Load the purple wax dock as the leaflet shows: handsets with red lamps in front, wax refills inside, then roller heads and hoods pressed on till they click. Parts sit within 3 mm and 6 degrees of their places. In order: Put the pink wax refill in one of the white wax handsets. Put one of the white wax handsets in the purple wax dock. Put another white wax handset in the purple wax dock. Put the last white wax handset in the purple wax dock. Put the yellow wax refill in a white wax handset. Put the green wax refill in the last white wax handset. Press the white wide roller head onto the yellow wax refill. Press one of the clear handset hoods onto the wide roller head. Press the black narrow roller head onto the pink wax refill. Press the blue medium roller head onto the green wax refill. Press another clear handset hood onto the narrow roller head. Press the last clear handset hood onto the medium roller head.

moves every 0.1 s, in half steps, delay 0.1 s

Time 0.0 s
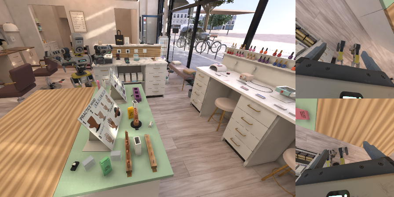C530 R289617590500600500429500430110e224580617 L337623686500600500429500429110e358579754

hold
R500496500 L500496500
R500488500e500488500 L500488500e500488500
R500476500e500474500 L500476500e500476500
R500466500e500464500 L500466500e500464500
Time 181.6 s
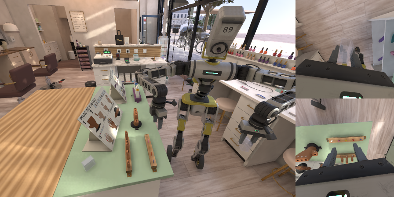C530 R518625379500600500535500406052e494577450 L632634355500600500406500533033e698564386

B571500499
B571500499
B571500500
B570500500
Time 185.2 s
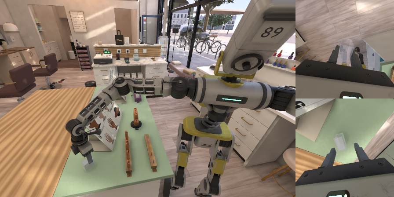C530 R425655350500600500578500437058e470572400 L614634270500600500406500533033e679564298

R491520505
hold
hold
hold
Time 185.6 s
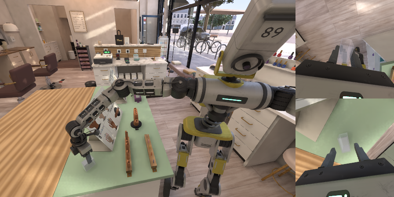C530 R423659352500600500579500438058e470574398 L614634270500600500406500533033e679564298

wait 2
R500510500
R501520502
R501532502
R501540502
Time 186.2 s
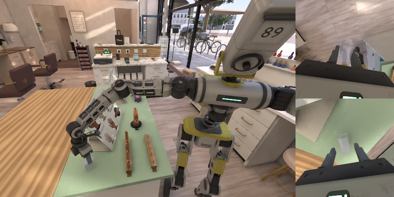C530 R423661352500600500579500438058e470575397 L614634270500600500406500533033e679564298

R503540500
R500532500
R500522500
R500512500498500501460
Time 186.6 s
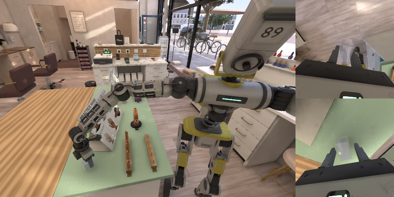C530 R423669352500600500579500438058e470579394 L614634270500600500406500533033e679564298

R500506500500500500460
R498500501500500500460
R500500500500500500490
R500498500500500500490
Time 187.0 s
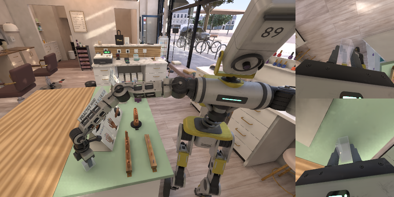C530 R423670352500600500579500438033e470579394 L614634270500600500406500533033e679564298

R503486497500500500490
R511470491
R531442478
R555418462
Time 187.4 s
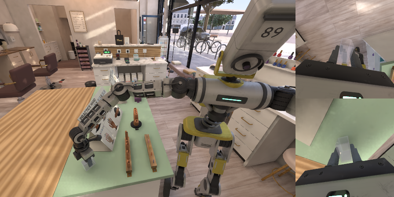C530 R424667351500600500579500438033e470577395 L614634270500600500406500533033e679564298

R584404447
R606400439
R621398441
R632398450
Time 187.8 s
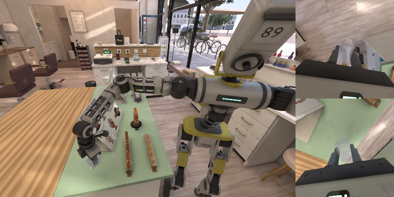C530 R444646339499600500579500438033e470569404 L614634270500600500406500533033e679564298

R638400464
R642404474
R643422487
R640442499
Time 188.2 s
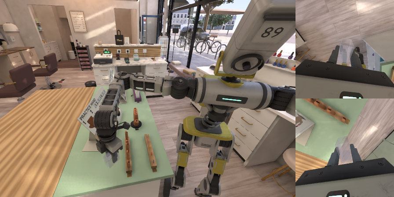C530 R469627333499600499579500438033e471567405 L614634270500600500406500533033e679564298

R627468508
R607488513
R576500511
R548502509
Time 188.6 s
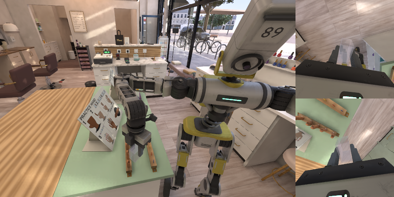C530 R496619334499600499579500438033e470569401 L614634270500600500406500533033e679564298

R522502504
hold
hold
B499500501
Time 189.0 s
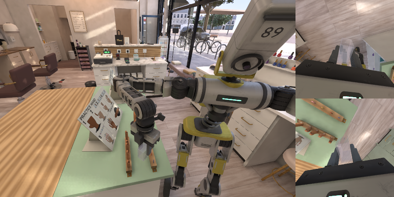C530 R502619335500600500579500438033e470570399 L614634270500600500406500533033e679564298

B494500505
R501500502 B486500512
B476500521
R503498503 B465499530
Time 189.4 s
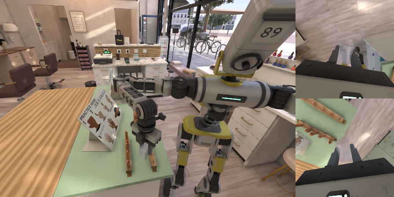C530 R504619336500600500580500440033e470570400 L618634274500600500405500531033e681564301

B456498538
R501498502 L503498503 B449498545
B443498551
R502500499 B437497555
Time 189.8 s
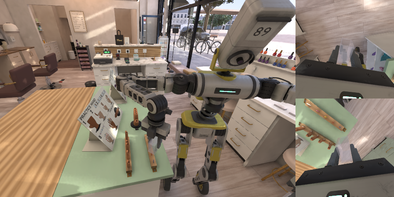C530 R516619346500600500588500452033e473570404 L637634300500600500402500517033e697564338

B433496558
R498500501 B431496560
B431496561
B432496561
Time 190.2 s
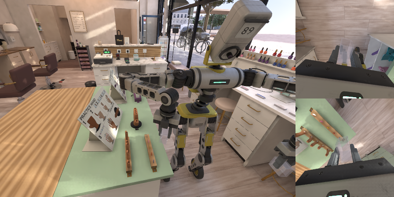C530 R529619361500600500595500468033e477570410 L656634338500600500400500500033e708564385

L500500500 B434496558
B438497554
B444497550
B451498544
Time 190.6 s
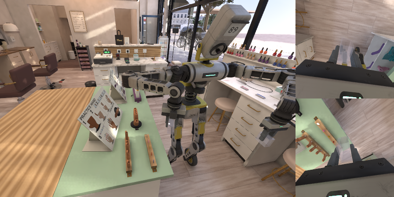C530 R537619374500600500598500483033e478570415 L666634370500600500401500485033e711564420

B459499537
B468499529
R499500498 B477499520
L499502496 B487500511
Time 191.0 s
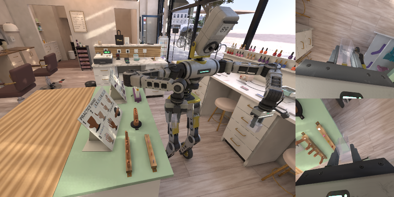C530 R542619385500600500600500493033e479570420 L671634395500600500403500474033e710564454

B494500503
B493500497
L499500498 B484500492
B473501488
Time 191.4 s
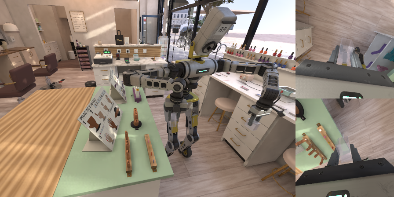C530 R541619387500600500600500494033e478570421 L670635397500600500403500474033e709564456

R497498505 B464501484
B456501481
B449501478
L498498501 B443501475
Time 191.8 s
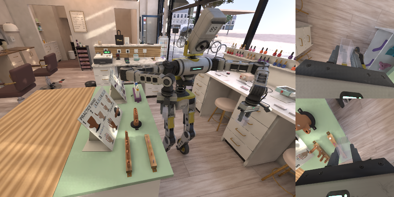C530 R530619405500600500599500489033e470570440 L659634408500600500402500479033e702564464

B438501472
B434502471
B431502470
B430502469
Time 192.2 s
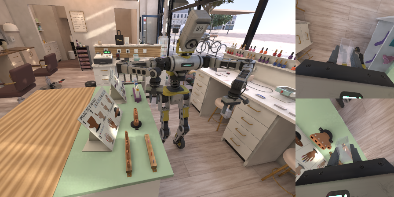C530 R512619440500600500598500479033e455570484 L641634431500600500401500489033e688564484

B430502468
B431502469
B433502470
B437502472
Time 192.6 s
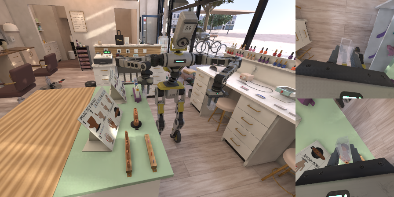C530 R499619472500600500596500471033e447569515 L627634452500600500400500497033e679564498

R500500500 B442502474
B449501477
B456500480
B463500484
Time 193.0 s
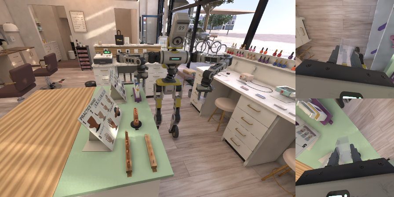C530 R489619504500600500593500463033e440569557 L615634474500600500400500505033e670564518

B471501487
R502500499501500502500 B481501491
B490500496
hold
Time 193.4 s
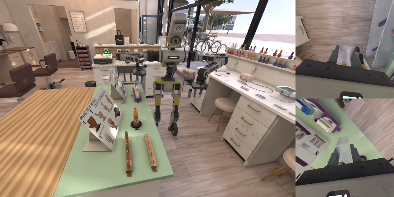C530 R487619515500600500592500461033e439570568 L612634482500600500400500508033e668564524

R500500497
hold
hold
hold
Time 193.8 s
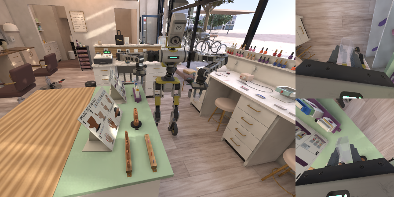C530 R487619515500600500592500461033e439570568 L611634482500600500400500508033e667564525

hold
B501500494
B501500484
B502500473
R498500501 B502500464
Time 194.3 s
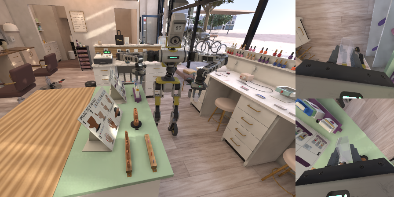C530 R484619517500600500591500458033e438570571 L608634480500600500401500511033e666564522

R498500501 L497500500 B503500454
B504500445
R498500501 B504500438
B504500432
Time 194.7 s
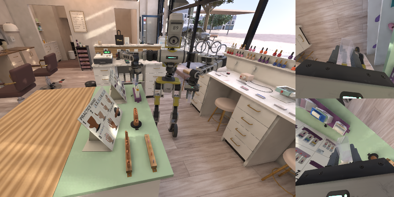C530 R472619531500600500583500444033e436570593 L588634473500600500404500527033e651564504

B505499427
B506499422
L499500498 B506500420
B505500419
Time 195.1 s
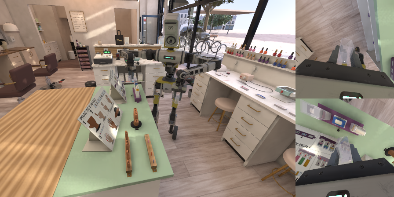C530 R461619549500600500570500428033e438570613 L563634470500600500411500546033e635564490

B505500420
B505499421
B505499424
B505500429
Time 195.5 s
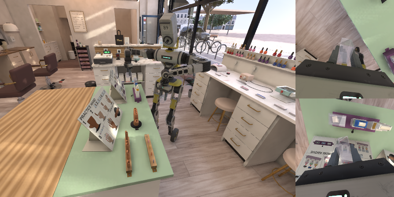C530 R453619576500600500548500413033e449570648 L530634472500600500426500568033e601564472

B504500436
B504500443
B503500450
B503500459
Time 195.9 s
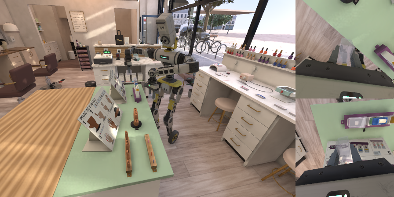C530 R452619595500600500532500405033e460570666 L510634479500600500439500579033e579564466

B502500469
L502500499 B502500479
R500500497 B501500490
L503500500
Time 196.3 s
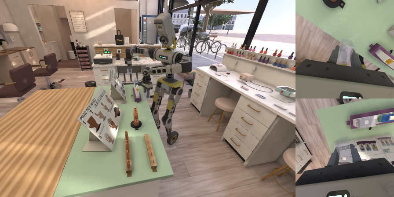C530 R452619602500600500526500403033e465570672 L502634483500600500445500583033e570564465

hold
L502498499
hold
hold
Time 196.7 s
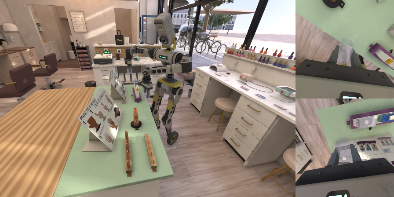C530 R452619601500600500526500403033e464570672 L503634482500600500445500583033e571564465

L493494514500492500500
L487488533500480500500
L473476563500464500500
L462468590500448500500
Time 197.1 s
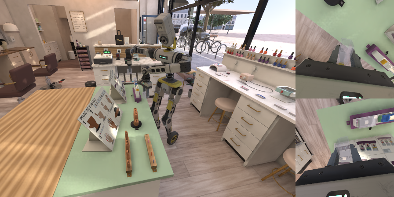C530 R452619601500600500526500403033e464570672 L501632487500600500436500577033e569563465

L450462613500432500500e420474539
L445464628500422500500e412468551
L443470635500418500500
L445480634501420502500
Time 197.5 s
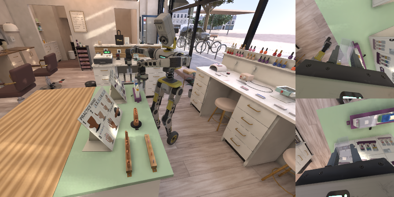C530 R452619601500600500526501403033e464570672 L490625512500600499407501536033e553558473

L451490617501428502500
L460498597501440502500
L472506565501458502500e457498548
L484512536500476500500e477500528
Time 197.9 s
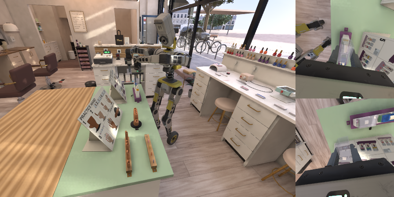C530 R452619601500600500526500403033e464570672 L479623537500600500401500486033e534556491

L493514514500490500500e491504511
L498514504e497506503
hold
hold
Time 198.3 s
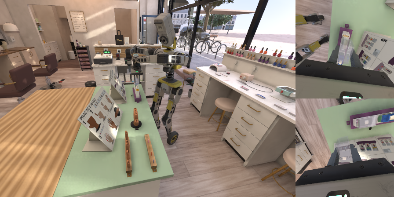C530 R452619601500600500526500403033e465570672 L479626538500600500402500482033e532557492

hold
hold
L500500500500498500500
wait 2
L500508500
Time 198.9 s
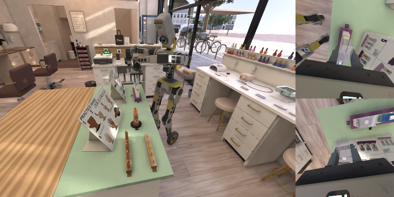C530 R452619601500600500526500403033e464570672 L479626538500600500402500481033e532557492

L500514500
L500518500
L500520500
L500520500
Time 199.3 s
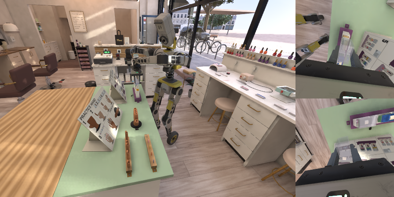C530 R452619601500600500526500403033e464570672 L479628538500600500402500481033e532558492

L499516498
L500512500
L500514500
L500520500
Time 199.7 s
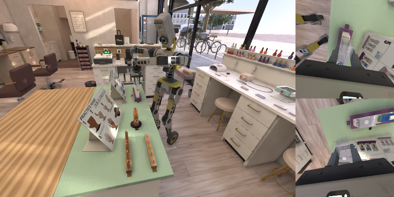C530 R452619601500600500526500403033e464570672 L478632538500600500402500481033e532560492

L500526500
L500528500
L500526500
L500524500
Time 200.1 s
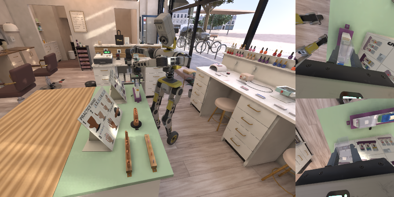C530 R452619601500600500526500403033e464570672 L478637538500600500402500481033e531563493

L500522500
L500522500
L500528500
L502530499500502500500
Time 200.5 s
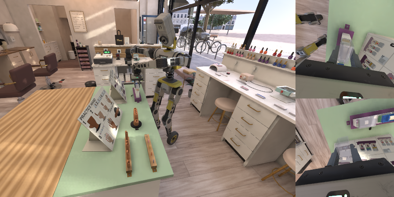C530 R452619601500600500526500403033e464570672 L478640538500600500402500481033e531565493

hold
hold
L500514500
L500500500e502494499
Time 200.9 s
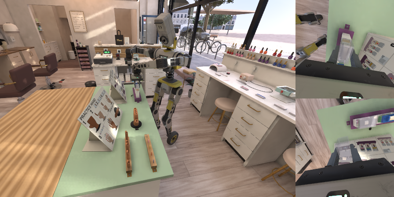C530 R452619601500600500526500403033e464570672 L479640538500600500402500481033e531566493

L500494500500500500500e502490499
L500488500e502490499
Le502494499
hold
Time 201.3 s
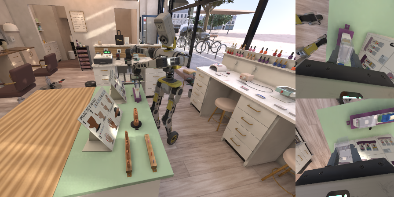C530 R452619601500600500526500403033e465569672 L479639538500600500402500481033e531564493

hold
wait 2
L500504500
L500510500500500500519
L501508502
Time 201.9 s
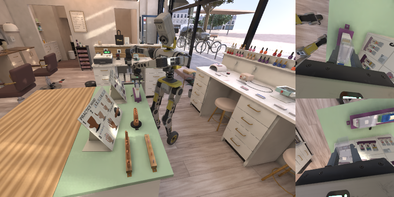C530 R452619601500600500526500403033e465569672 L478639538500600500402500481033e531565493

hold
L500502500
R502500499 L500500500
R505500493500492500500 L500486500
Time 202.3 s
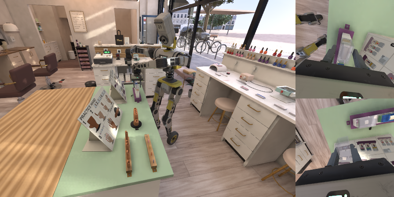C530 R452619601500600500526500403033e464569672 L479640538500600500402500481052e531565493

R510500484500482500500 L500468500
R516500467500468500500 L502450499
R524500455500452500500 L505442496e509464495
R532500440500436500500 L518456490500502500500e517468485
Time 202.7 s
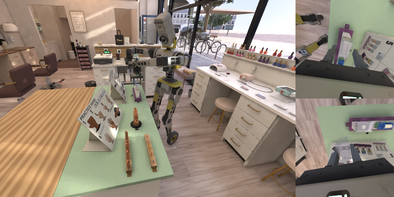C530 R455619595500600500548500412033e460573666 L479631538500600500402500481052e532560492

R539500429500426500500 L535478482500506500500e527482471
R543500422500420500500 L561492470500510500500e543486455
R543500422499418498500 L584498456500514500500e562486440
R543500422499420498500 L603500447500516500500e579488433
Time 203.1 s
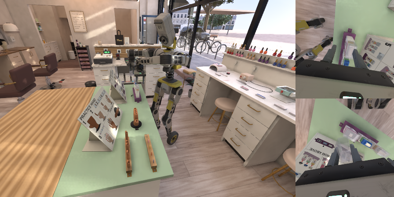C530 R464619579500600500588500453033e450580648 L491628532499600500401499488052e541556482

R542500423500422500500e471506403 L610502443502516499500e592490432
R538502432500428500500e479490412 L601502448500514497500
R532506440498436501500e486484427 L585500457499514498500
R524522458497452500500e495496451 L559500470499510498500
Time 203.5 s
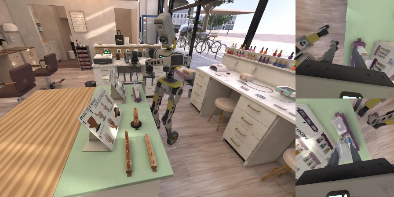C530 R472619564500600501600500504033e445580629 L512628521499600500400499499052e560554470

R515532471499470498500e499510472 L535500482
R507532486499486498500e502510485 L515502492500502497500
R503524495e502508496
R500512500500500500500 L502500499500500500500
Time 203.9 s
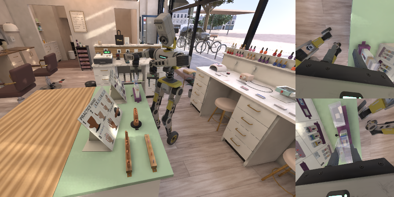C530 R474625560500600500598500519033e445581625 L517628519500600500400500502052e565554468

R501504502500500500500
L500500500
hold
hold
hold
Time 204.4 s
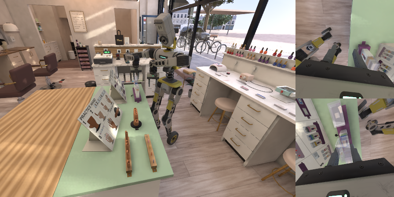C530 R474626560500600500598500519033e445582625 L517628519500600500400500501052e565554468

hold
R499506498
R499512498
R500518500
R500518500
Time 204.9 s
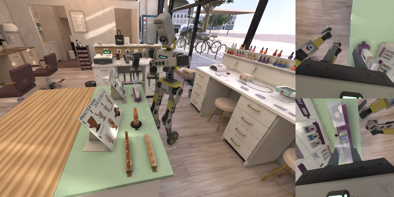C530 R474628560500600500598500519033e445583625 L517628519500600500400500501052e565554468

R500518500
R500516500
R500514500
R500514500
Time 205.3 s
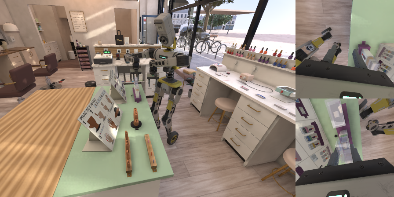C530 R474631560500600500598500519033e445584626 L517628519500600500400500501052e565554468

R500520500
R500524500
R500526500
R500528500
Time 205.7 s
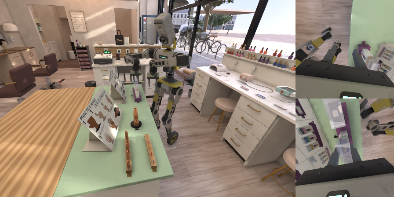C530 R474636560500600500598500519033e446586626 L517628519500600500400500501052e565554468

R500526500
R500522500
R500522500
R500528500
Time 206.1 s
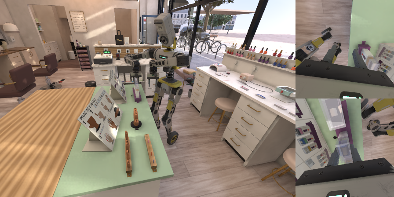C530 R474640560500600499598500519033e446588627 L517628519500600500400500501052e565554468

hold
R498528501
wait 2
R498512501
R498500501
